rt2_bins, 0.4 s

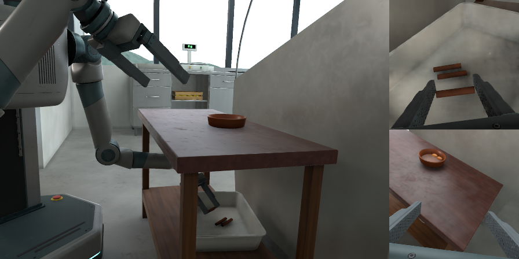R 615 0 622, 25 78 -57, 97 -24 9, 128. L 505 541 60, 74 -15 -65, -20 -98 0, 73. Camera 1010 -559 625, -47 86 -17, 87 48 3

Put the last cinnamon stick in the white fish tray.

0 128 128 128 128 128 128 0 136 130 111 129 131 128 117
